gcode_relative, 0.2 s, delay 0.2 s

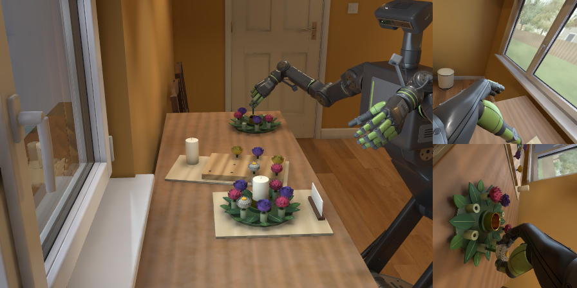R 236 -781 932, 45 -46 -76, 69 72 -2, 33, tips 15 23 124, 24 70 125, 6 72 125, -10 42 58, -22 41 52. L 440 329 1189, 78 -34 -53, -43 -90 -6, 96, tips 15 12 123, 21 -106 124, 4 -106 125, -13 -107 122, -28 -104 102. Base. Camera 1128 1278 1585, -30 -88 -36, -95 32 -1

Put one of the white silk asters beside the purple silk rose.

T1 G91 G1 X-0.5 Y-0.4 Z-8.7 A0.0 B0.0 C0.0 S18.1
